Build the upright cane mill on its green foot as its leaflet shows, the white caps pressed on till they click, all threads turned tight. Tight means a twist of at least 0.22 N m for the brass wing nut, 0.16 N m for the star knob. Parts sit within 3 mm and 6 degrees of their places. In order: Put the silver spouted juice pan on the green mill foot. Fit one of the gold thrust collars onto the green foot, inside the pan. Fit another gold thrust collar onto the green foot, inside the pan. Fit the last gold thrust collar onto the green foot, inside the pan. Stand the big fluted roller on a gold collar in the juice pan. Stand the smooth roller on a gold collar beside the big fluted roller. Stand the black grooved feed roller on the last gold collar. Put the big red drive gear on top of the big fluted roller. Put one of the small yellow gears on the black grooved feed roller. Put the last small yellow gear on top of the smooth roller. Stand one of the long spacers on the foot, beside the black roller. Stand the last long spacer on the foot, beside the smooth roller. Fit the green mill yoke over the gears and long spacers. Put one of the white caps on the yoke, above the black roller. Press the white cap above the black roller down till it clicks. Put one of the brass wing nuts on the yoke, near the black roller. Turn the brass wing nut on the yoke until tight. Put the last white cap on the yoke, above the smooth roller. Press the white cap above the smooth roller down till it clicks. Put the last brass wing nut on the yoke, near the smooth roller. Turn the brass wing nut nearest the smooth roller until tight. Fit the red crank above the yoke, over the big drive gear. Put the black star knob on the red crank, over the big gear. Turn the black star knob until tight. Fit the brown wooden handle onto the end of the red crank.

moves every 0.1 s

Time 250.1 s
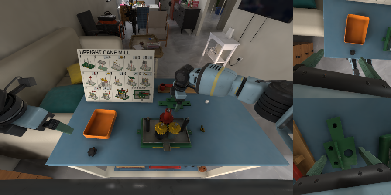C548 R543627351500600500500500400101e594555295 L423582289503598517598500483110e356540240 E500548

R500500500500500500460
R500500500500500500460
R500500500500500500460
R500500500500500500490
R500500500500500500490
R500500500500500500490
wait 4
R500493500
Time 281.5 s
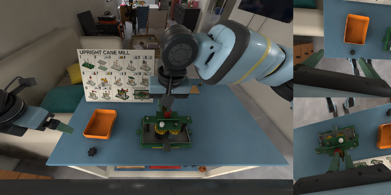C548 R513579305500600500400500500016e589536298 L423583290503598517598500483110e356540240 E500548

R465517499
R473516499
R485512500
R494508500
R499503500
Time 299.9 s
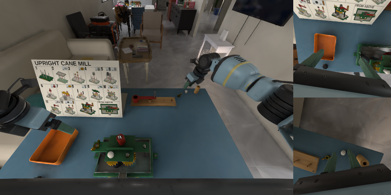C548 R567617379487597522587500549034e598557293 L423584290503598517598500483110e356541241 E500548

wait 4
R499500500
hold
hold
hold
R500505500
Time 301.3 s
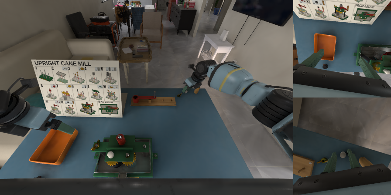C548 R567626378487597522587500550034e596561293 L423584290503598517598500483110e356541241 E500548

hold
R500501500
R500501500500500500466
hold
hold
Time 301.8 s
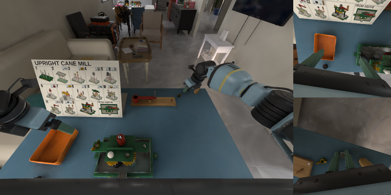C548 R567627378487597522587500550017e596562293 L423584290503598517598500483110e356541241 E500548

hold
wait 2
R499494499
R498488498500498500500
R494482492500494500500e511489498
R487480484500489500500
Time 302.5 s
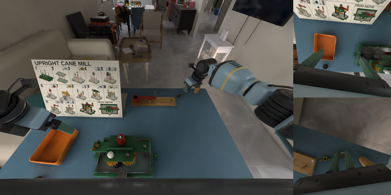C548 R566622377486597522585500553017e599559292 L423584290503598517598500483110e356541240 E500548

R480481475500483500500
R475484469500478500500
R473487466500476500500
R472488465500476500500
R471488465499475501500e508495495
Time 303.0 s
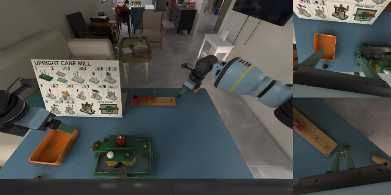C548 R552613360479597516558499581017e607556288 L423584290503598517598500483110e356541240 E500548

R472488465499475501500e505494497
R472488465500476500500e504495498
R473488465500476500500
R473488464500475500500
R472487465500476500500
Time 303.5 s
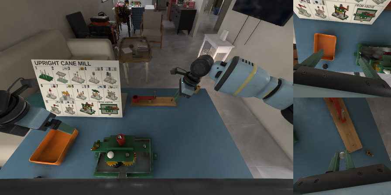C548 R537607341474597504515500599017e609554287 L423584290503598517598500483110e356541241 E500548

R472488465500476500500
R473487465500476500500
R473488464500476500500e490494507
R473488464499475500500e488493508
R473488465499475500500e486494509
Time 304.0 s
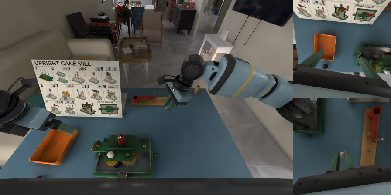C548 R523600322475597493470500595017e605552291 L423584290503598517598500483110e356541241 E500548

R473488465500476500500
R473488464500476500500
R474487465500476500500
R474487465500476500500
R475488466500476500500
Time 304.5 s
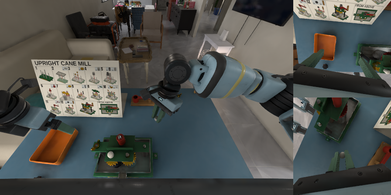C548 R508593303481597482431500572017e593549296 L423584290503598517598500483110e356541241 E500548

R474488465499476500500
R474487465499476500500e468492510
R474487465500475500500e466490509
R475488466500476501500
R475488466500476501500
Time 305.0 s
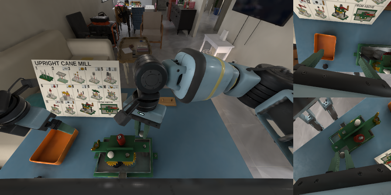C548 R494587284491597476406500533017e575546301 L423584290503598517598500483110e356541241 E500548

R475489468500477500500
R479493472500480500500
R484497478500485500500
R491501488500491500500
R497503496
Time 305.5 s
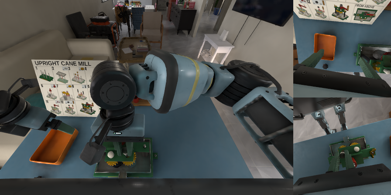C548 R484584271500597474400500501017e558544302 L423584290503598517598500483110e356541241 E500548

R499503499
hold
R500500500
hold
hold
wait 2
